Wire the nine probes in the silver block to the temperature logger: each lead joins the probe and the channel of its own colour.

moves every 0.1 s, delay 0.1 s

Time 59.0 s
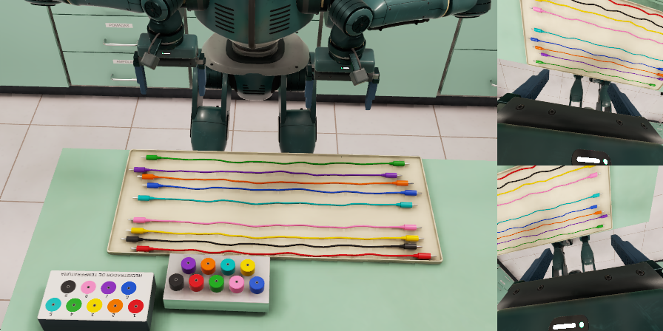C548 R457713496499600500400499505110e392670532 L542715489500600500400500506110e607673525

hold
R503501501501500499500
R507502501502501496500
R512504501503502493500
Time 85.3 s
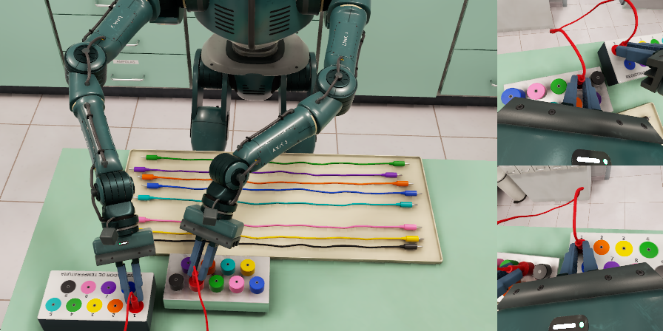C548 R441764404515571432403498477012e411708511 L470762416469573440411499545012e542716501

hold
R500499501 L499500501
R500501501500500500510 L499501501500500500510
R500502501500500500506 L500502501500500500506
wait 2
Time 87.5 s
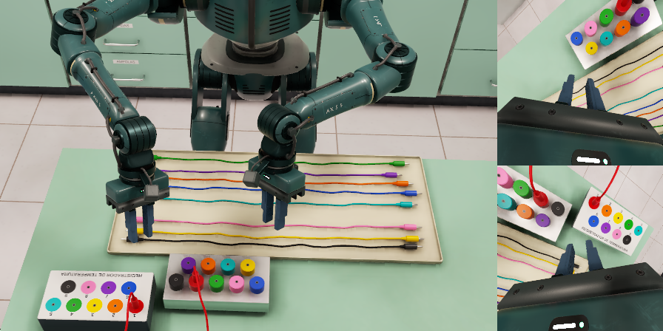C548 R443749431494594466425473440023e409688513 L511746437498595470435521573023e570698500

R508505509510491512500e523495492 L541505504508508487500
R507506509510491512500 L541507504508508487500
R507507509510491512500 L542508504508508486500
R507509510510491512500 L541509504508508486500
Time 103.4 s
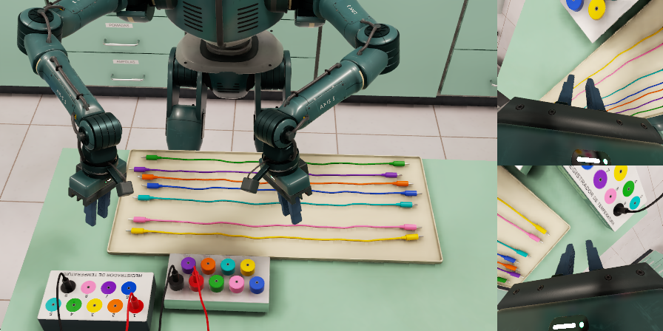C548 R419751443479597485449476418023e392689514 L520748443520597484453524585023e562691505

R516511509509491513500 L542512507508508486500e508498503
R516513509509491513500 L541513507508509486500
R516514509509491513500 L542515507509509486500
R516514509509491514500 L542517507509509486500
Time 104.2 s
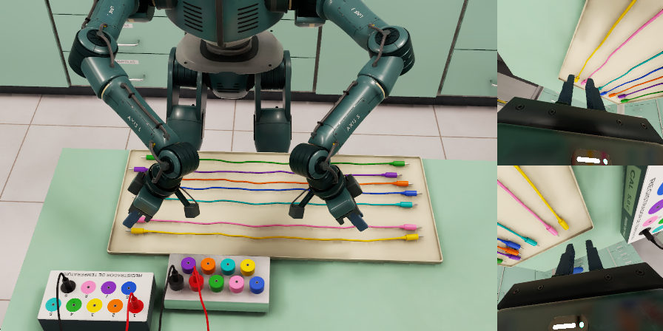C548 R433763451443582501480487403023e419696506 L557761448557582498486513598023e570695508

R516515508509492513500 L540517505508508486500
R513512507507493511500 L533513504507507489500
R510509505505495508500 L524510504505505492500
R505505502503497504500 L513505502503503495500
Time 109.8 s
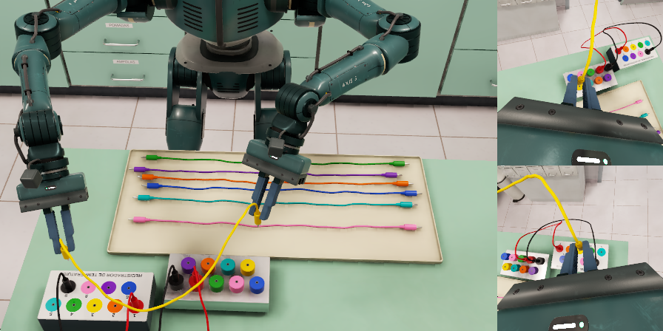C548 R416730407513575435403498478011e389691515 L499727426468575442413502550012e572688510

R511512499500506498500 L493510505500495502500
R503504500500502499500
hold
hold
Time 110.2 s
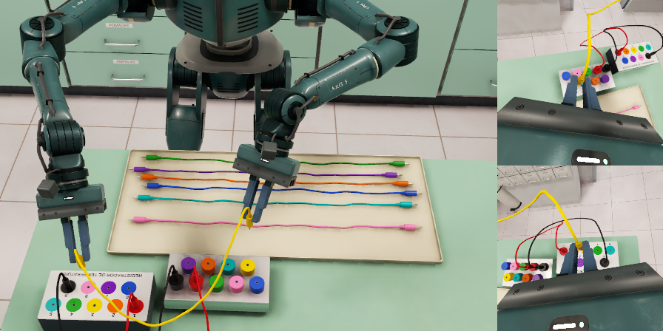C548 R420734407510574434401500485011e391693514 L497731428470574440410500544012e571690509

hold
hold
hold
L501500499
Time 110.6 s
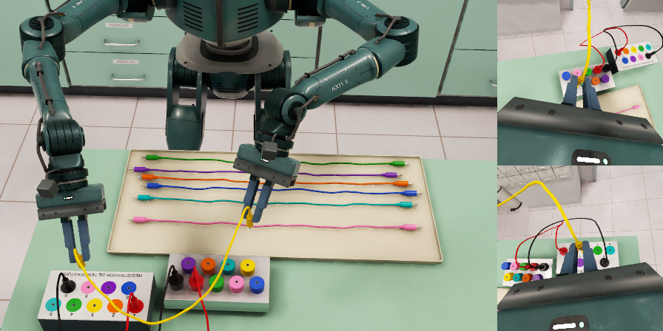C548 R420734407510574434401500485011e391693514 L497730428470574440410500545012e571690509

hold
hold
hold
hold
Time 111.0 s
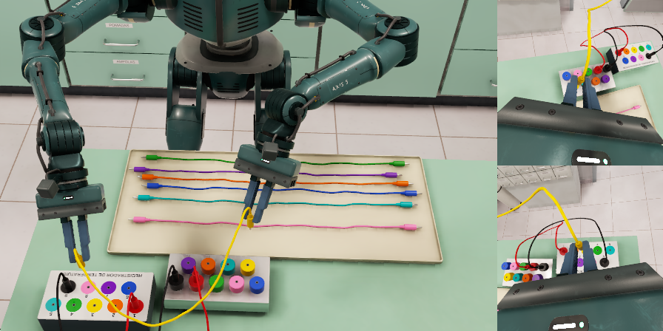C548 R420734407510574434401500485011e391693514 L497730428470574440410500545012e571690509

hold
hold
hold
hold
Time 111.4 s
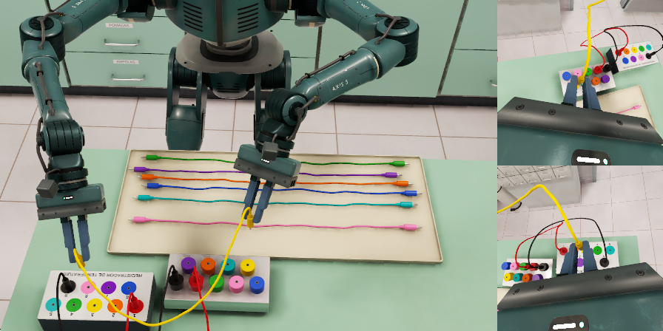C548 R420734407510574434401500485011e391693514 L497730428470574440410500545012e571690509

R501510499500500501500 L500509499e500501500
R502521498 L499520498e499505499
R501532496 L498532497e497511497
R500538494 L497538496
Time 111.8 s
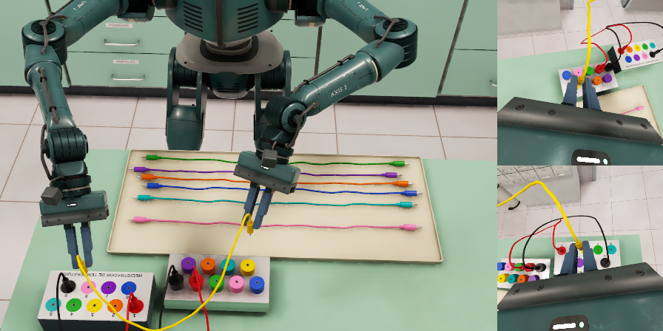C548 R421740406509574434401499485011e392695514 L497736427470574440410500544012e571691509

R501542494 L497542495
R501540495 L498540496
R500529497 L499529498499500500500
R499517499 L500517499
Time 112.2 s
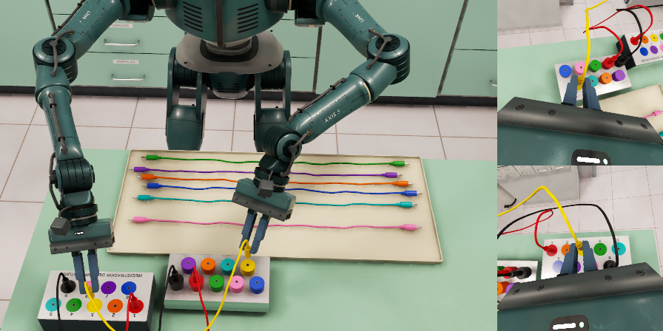C548 R421758404510574434401499485011e395704512 L496754425470574440410500544012e569699507

R500508500 L500509500
R500505500 L500506501
R500505500 L500504500
R500506500 L500505500
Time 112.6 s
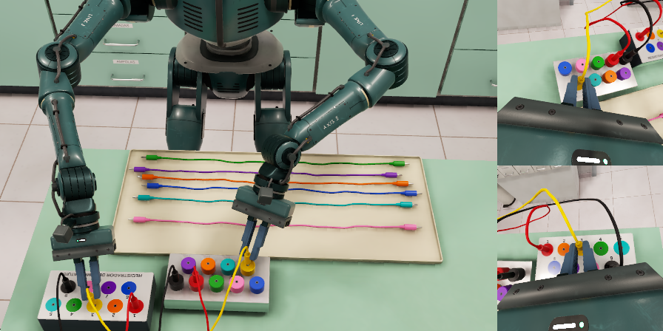C548 R421761403510574434401499485011e397707511 L496757425470574439410500544012e568702507

R499505500500501501500
hold
hold
hold
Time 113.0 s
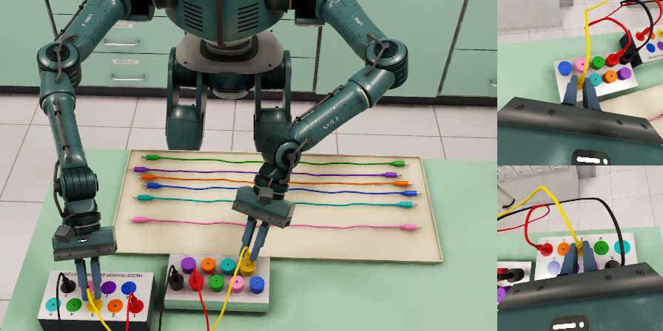C548 R421762404509574433401499486011e397708511 L496758425470573439410500544012e568702507

hold
hold
hold
hold
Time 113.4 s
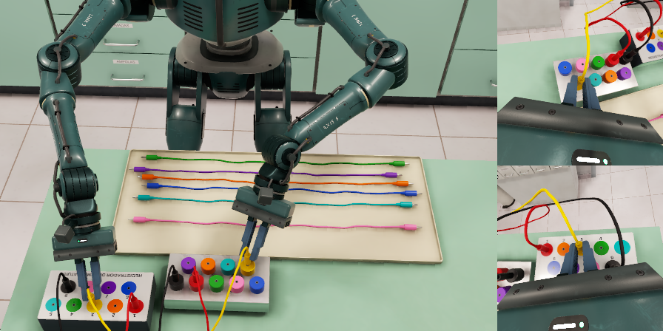C548 R421762404509574433401499486011e397708511 L496758425470573439410500544012e568702507

hold
R499508500 L500508500
R499513501502500500500 L501513500502500499500
R499516501 L501517501
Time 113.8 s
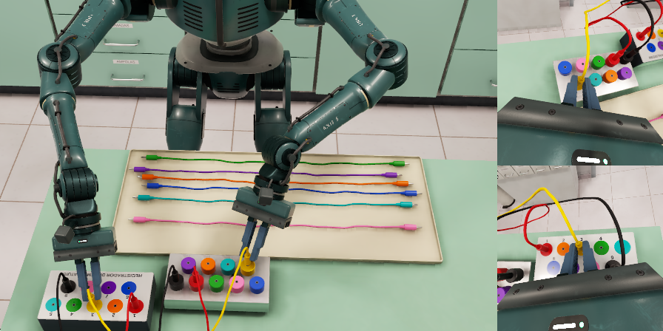C548 R421763404509574433401499486011e397708511 L496759425470573439410500544012e568703507

R499518502503500501500e506504497 L501518501503500499500
R499520502 L501520501
R499521502 L501521501
R499517502504500501500 L501518502504500498500
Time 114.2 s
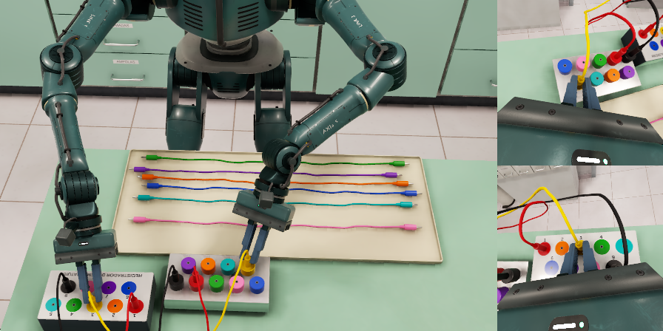C548 R421764404509573432401499486011e398709511 L496760425469573439411500545012e568704507

R499516502 L501517502
R499511501 L501511501504500498500e499498500
R499505501503500500500 L501505501503500499500e500495500
R499501500501500500500 L500501500502500499500
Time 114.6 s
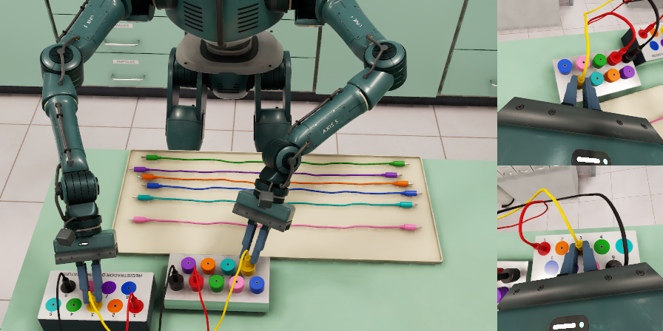C548 R421764404509574433401499485011e398709511 L496760425469573439411500545012e568704506

R499498500 L500498500
R500497500 L500497500
L500497500500500500500
hold
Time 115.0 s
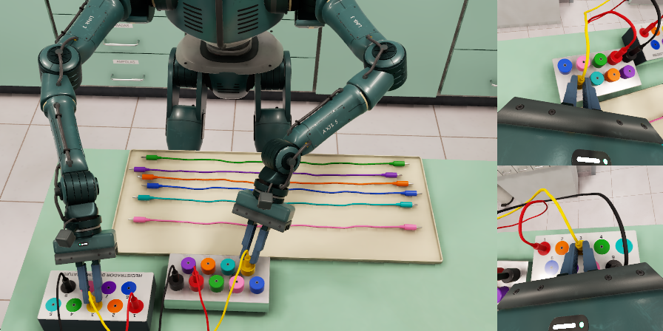C548 R421764404509575434401499485011e397709511 L496760425470574440411500545012e568703506

hold
R499499500 L500499500
R499501500499500500510 L500501500499500500510
R500501500499500500507 L500501500499500500506
hold
R500502500
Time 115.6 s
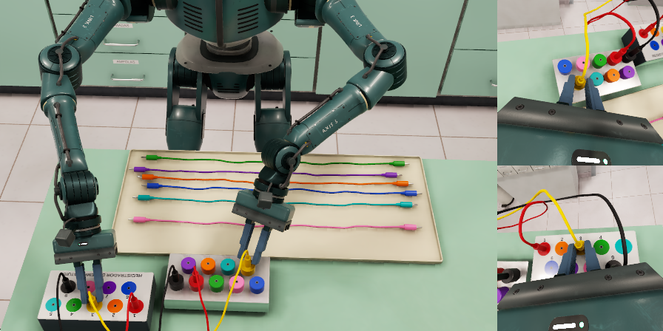C548 R421764403509574433401499485019e397709511 L495760425470574440411500545019e567703506

R499500502501500500500 L501500501
R499492509502499502500 L504492508501501498500
R498481518503497504500 L509482516503503496500
R497471528505495506500 L513471525504504494500
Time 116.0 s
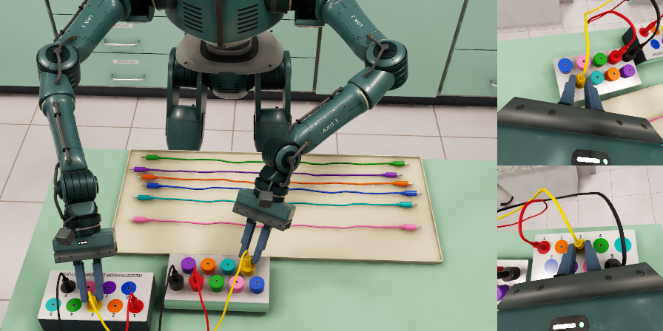C548 R420763405508575434401498485018e395707512 L496759426471575440411501545018e569702507

R496466535507493508500e473469514 L517466530505505492500
R499472535509491510500e482472511 L520471528506506490500
R503482531511490511505e494478505 L522481523507507489505
R506492525512489512500 L525490517509508487500
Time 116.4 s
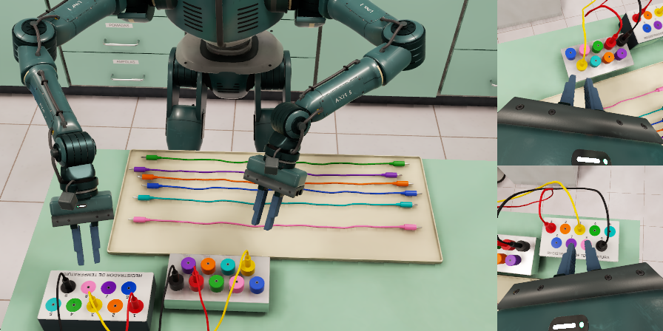C548 R419750419505581442404488475018e385695517 L503746438475582448415508552018e577692512

R507496521511489512500 L527495514510509486500
R508499519511490512500 L529499512509509486500
R509500518511490512500 L529502510509509485500
R509502517511490512500 L529503508509509485500e498491501
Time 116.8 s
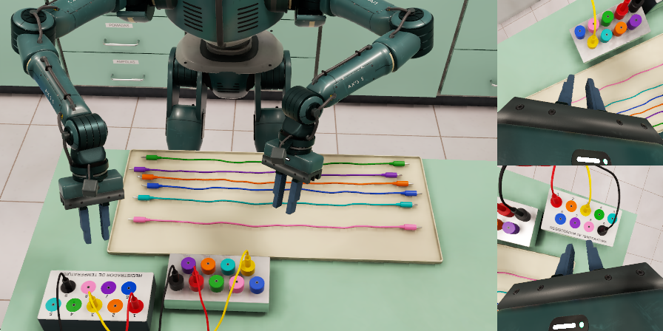C548 R422747428498590457412477457023e387690517 L515743445487591461425517564023e580688514

R509503516511490512500 L527503507509509486500
R509504516511490512500 L527503507508508486500
R509505516511490512500 L528505507508508486500
R509506516511489512500 L528507507508508487500
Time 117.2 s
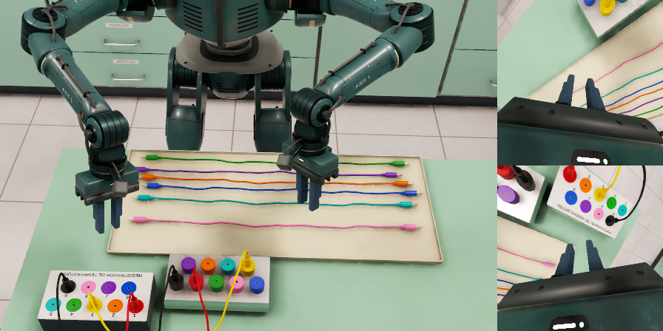C548 R426748436486595471425471440023e394688514 L528745448504597474439523576023e579685515

R509507516511489512500 L528508507509508487500
R508508516511490512500e520498494 L528509507509508486500
R508510516511490512500e521499494 L527510507508509486500
R509510515511490512500 L527511507508509486500
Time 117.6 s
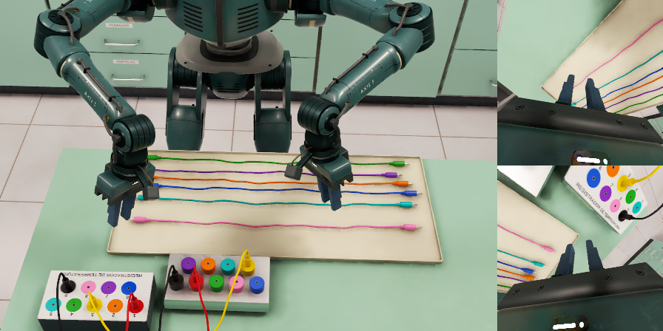C548 R430752443472595484442470425023e402687511 L540748451521597485454523586023e579685514

R509511515511490512500 L528512507508508486500e497499498
R508512515511490512500 L528514507508508486500
R508513515511489512500 L528515506508508486500
R508515515511489512500 L528517507508508486500
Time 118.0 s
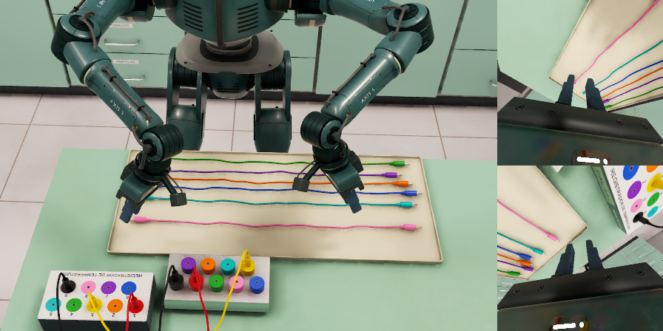C548 R434756449457590494459475412023e411689508 L552754454540592493470520593023e578686514

R508515515510490512500 L527517506508509487500
R509515515510490512500 L527517506508509487500
R509516515511490512500 L528517506508508486500
R508515514511490512500 L528517505508508486500
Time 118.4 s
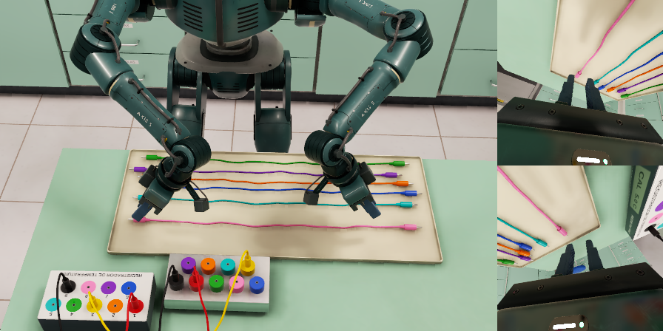C548 R438763456441581500478484404023e421694507 L564761457557582497486513598023e578689513

R508514513510490511500 L526517505508508487500e500514498
R507512511509491509500 L521514505507507489500e501513499
R506509508507494507500 L516510504505505492500
R503505505503497504500 L508505501502503495500
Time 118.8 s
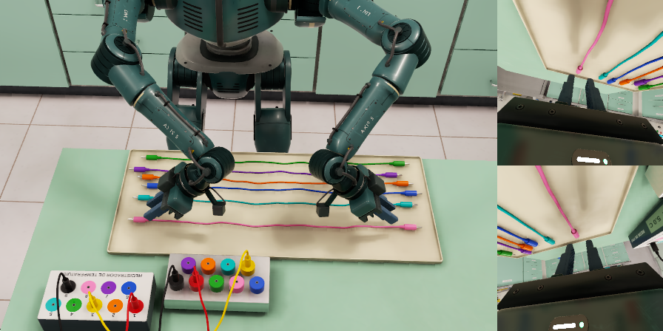C548 R441769462428570502494497400023e430700506 L576769459572570499500502600023e577694512

hold
L500499500500500500500
R500500499500500500500
hold
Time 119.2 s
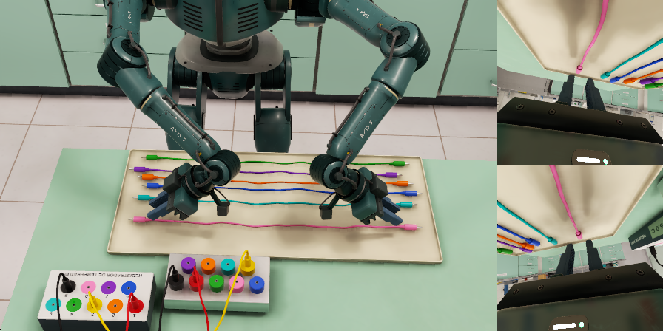C548 R442770463426567502497500400023e432701507 L578770460575567498502500600023e577695511

R500500500
R499500501500500500496 L501501500500500500497
R495503501 L505503499
R490506501 L510506498500501500500e506507503
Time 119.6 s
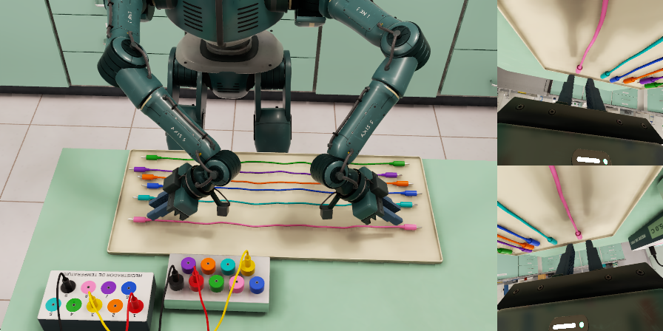C548 R442770463426567502497500400019e432701507 L578770460574567498502500600020e577695512

R485509501 L514510498e510513505
R484511501 L516512498500501500500
R489513501 L513512498
R494512501 L506512499
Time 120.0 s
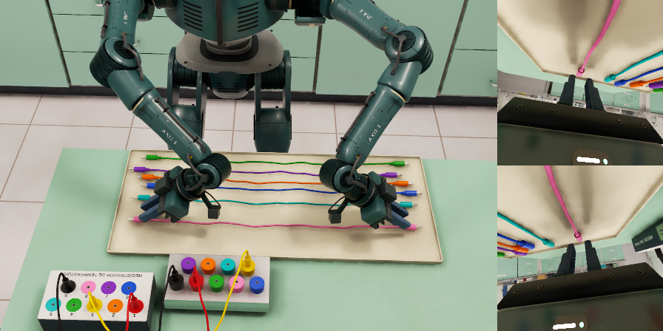C548 R436774463426567502497500400019e427702506 L584774459574567498503500600020e580699513

R498509500 L502510500
R499508500 L501508500e500506501
R500505500e503502500 Le502506501
L500502501
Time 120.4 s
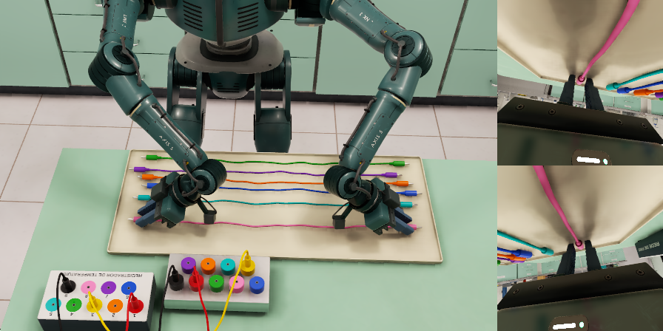C548 R434778464426567502497500400019e427705506 L585778458575567497504500600020e580702513

hold
hold
R500501500500500500481 L500502500500500501480
hold
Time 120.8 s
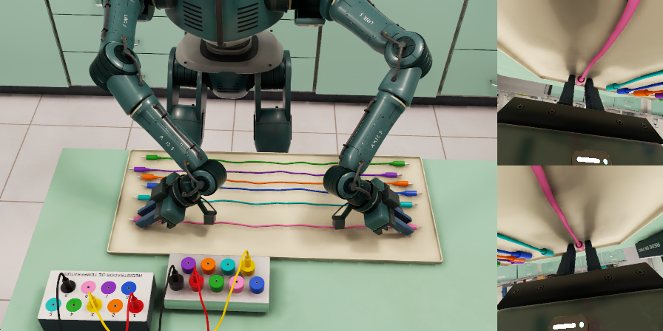C548 R434778464426567502497500400019e427704506 L585778459575566497504500600020e581703513

hold
hold
hold
hold
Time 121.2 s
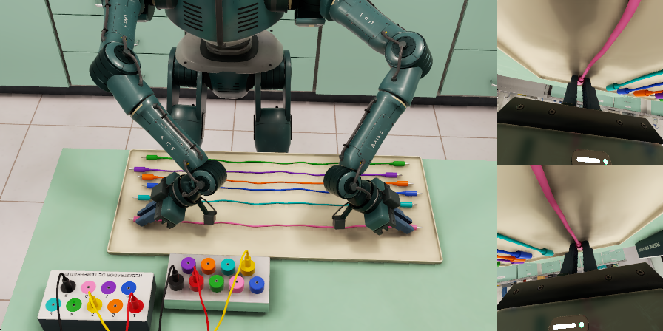C548 R434778464426567502497500400011e427704506 L585778458574567497503501600011e581703513

R503489500500500497500 L497490500500500503500
R506476499498501494500 L493477500499500506500
R507462497496501490500 L487463499497499510500
R506456495495502486500e475463504 L482456497496498514500
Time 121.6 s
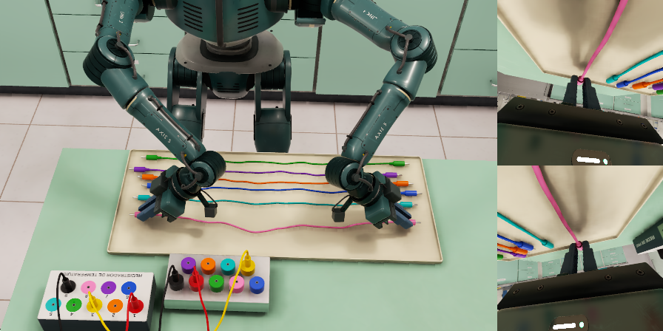C548 R436771463430571501496498400011e425700506 L583771458570571496503502600012e583700515

R502456492494503484500 L479457494495498517500
R499461490494503483500 L477462492494497518500
R497465489493503483500 L476465491494496518500e505485507
R496466488493504483500 L475466490494496518500e503487505
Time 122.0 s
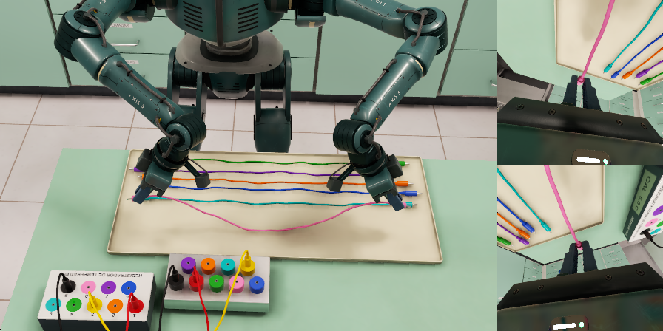C548 R437753460450586496491490401011e412686509 L574753456550586492498511599012e589692520

R496466488493504482500 L475466489494496518500e502490504
R495467487493504482500 L475468489494496518500e501491503
R494469486493504483500 L474469488494496517500e499493501
R492471485493505484500 L472471487494495517500e496494498
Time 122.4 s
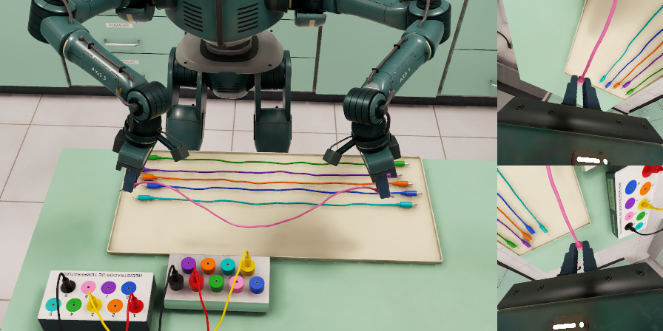C548 R435738454474596488481483403011e399679514 L563738451526596486488518598012e590687522

R489473483493506484500 L470474485494494517500e494493497
R487476481493507483500 L468477483494493517500
R484479480493508484500 L467480482494492517500
R482482479493509484500 L466483481494491516500
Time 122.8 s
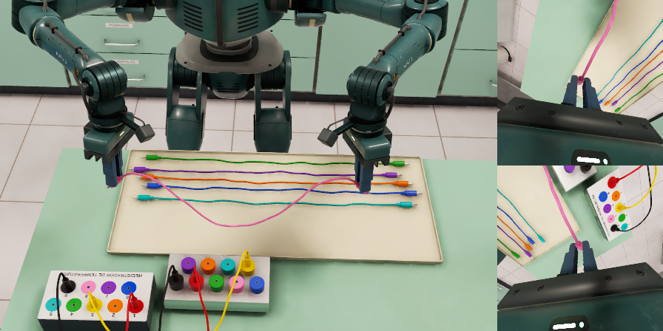C548 R430727447497598479467479408011e389678518 L549727444502598478474522594012e587684521

R480486477493510485500 L465486479494490515500
R478489476493510485500 L463488477494490515500
R476491475494511485500 L462491476494489515500
R474493474494512486500e493506503 L462493476495488515500
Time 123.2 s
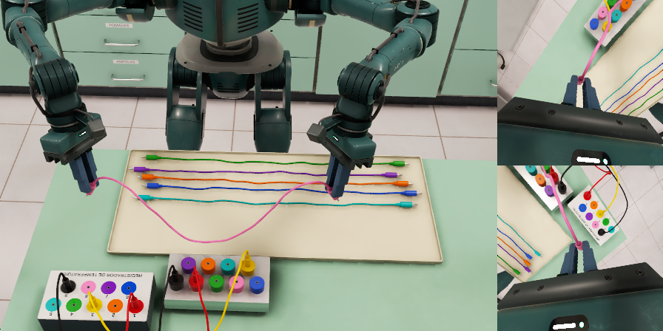C548 R420721436515594468449480416011e383681521 L533720435483594469455521587012e581685516

R473495474494512487500 L462495475495488514500e481501489
R473495474494512487500 L462497474495488514500e479501488
R475498474495512487500 L462498475495487514500
R480501476495512487500 L462500477495487513500
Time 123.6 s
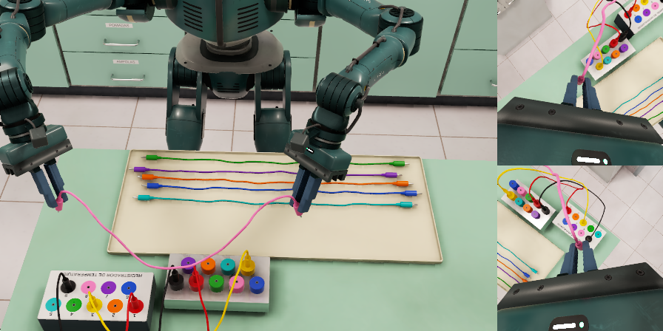C548 R408719425527586457431486429011e381685522 L516718424470586458436514575012e572685511

R488506479495513488500 L463504481495487512500
R495512482495515489500 L464509487496486511500
R510523489497516491500 L468517494497485509500
R523531496498515493500 L472524501498485507500e492503497
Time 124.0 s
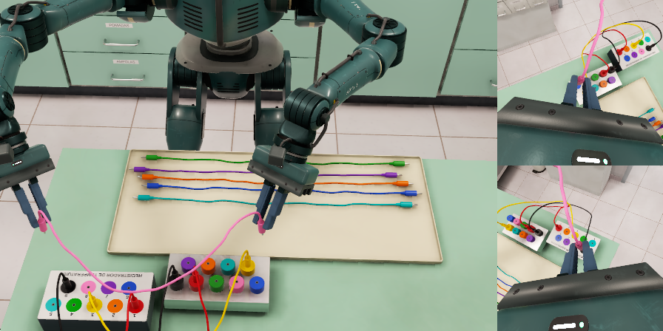C548 R404723417531577445416495446011e380690520 L500721417466577447419505559012e564689506

R527529500499512495500 L478522504499488506500
R522522502499508496500 L485516504499491504500
R512512501500504498500 L493510503
Re501497500
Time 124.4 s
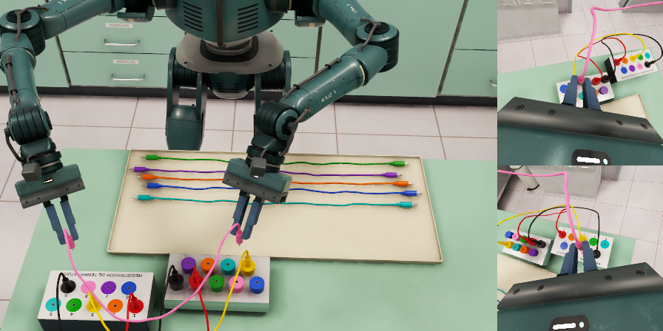C548 R415734416527574439409500460011e378694522 L491730418470574440411500545012e561690505

R501500500500500500500
hold
hold
hold
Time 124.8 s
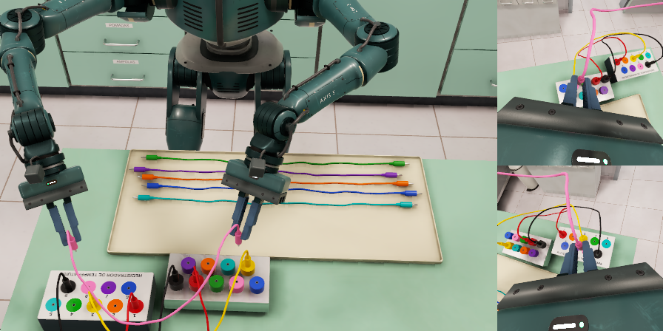C548 R415734416527574439408500460011e378693522 L492730418470574440411500545012e561690505

hold
hold
hold
hold
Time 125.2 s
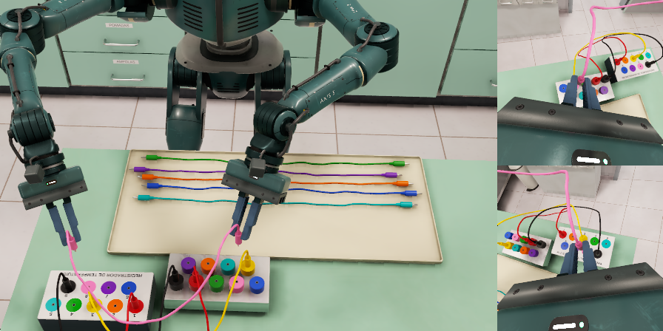C548 R415734416527574439408500460011e378693522 L492730418470574440411500545012e561690505

hold
hold
hold
hold
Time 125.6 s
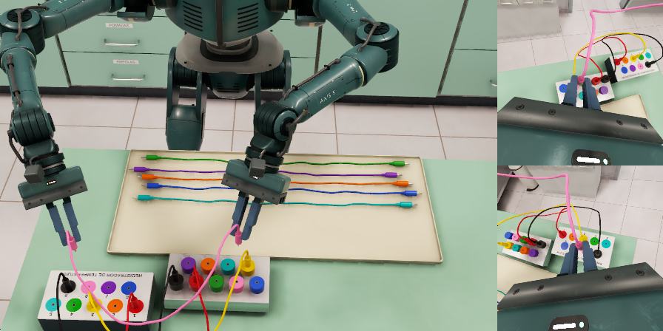C548 R415734416527574439408500460011e378693522 L492730418470574440411500545012e561690505

hold
hold
R501507500500500501500 L497508500500499500500
R502515499 L494518499
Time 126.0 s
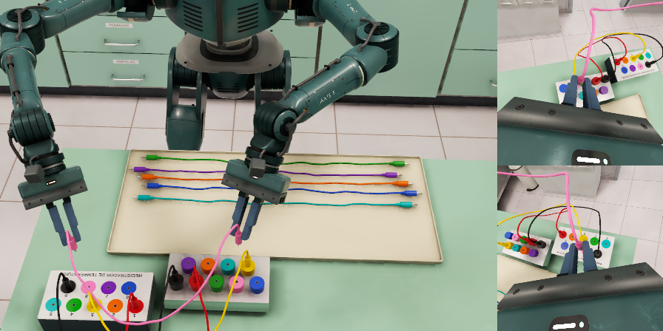C548 R415734416527574438408500460011e378693522 L492730418470574440411500545012e561690505

R502523497 L491528498
R501528496 L491531498
R501530497 L492526499
R501530497 L496519498
